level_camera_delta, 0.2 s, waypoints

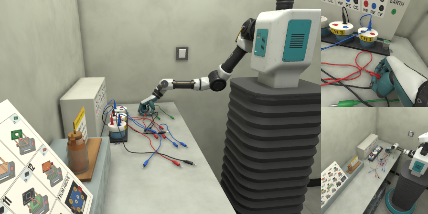R -89 514 1311, -4 92 -39, -100 0 9, 0, tips 18 38 105, 18 57 107, 7 44 63, -10 41 57, -22 41 52. Base. Camera 512, 0 33 95, 100 0 0

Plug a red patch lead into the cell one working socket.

R499468500500500500500t502521486i504479486m500500500r500500500l500500499 B500500500
